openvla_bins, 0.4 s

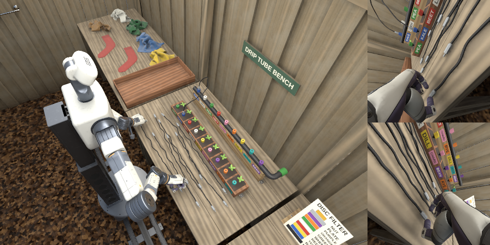R -20 397 1411, 29 83 47, 85 -45 27, 11, tips 17 28 106, 17 66 108, 6 43 74, -10 40 66, -21 39 60. L -318 11 1705, -17 18 97, -89 40 -23, 11, tips 17 -28 107, 17 -66 108, 7 -43 74, -10 -40 66, -21 -39 60. Base. Camera 2204, -1 -60 -80

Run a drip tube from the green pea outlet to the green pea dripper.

128 136 139 128 128 129 29 128 128 128 128 128 128 128 128 128 128 128 128 128 128 128 129 136 139 127 129 129 30 128 128 128 128 128 128 128 128 128 128 128 128 128 128 128 128 128 128
